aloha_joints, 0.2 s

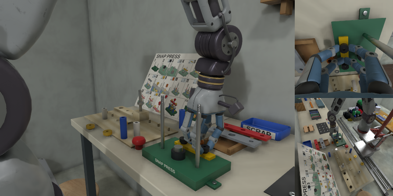R joints 3 25 125 12 34 169, 722 8 868, -5 12 -99, -100 3 5, 17, tips 18 -16 146, 18 17 146, -18 5 142, -18 -5 142. Torso joints 374. Camera 325 -316 1104, 57 79 -22, 81 -59 -2
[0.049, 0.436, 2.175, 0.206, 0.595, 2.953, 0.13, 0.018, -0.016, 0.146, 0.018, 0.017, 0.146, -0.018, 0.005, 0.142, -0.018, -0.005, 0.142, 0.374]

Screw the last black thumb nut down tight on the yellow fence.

[0.049, 0.432, 2.178, 0.203, 0.597, 2.955, 0.02, 0.018, -0.002, 0.141, 0.018, -0.004, 0.138, -0.018, -0.006, 0.137, -0.018, 0.006, 0.137, 0.374]
